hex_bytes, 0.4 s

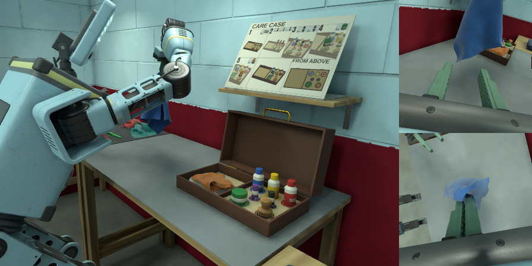R -163 73 1291, -28 90 33, 77 0 64, 2. L -372 271 1410, 94 14 -33, -33 1 -94, 41. Base. Camera 477, 1 25 97, 100 -3 0

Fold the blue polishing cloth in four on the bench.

8027FF8007E67D49D3FC58008008008008008009FE800800800
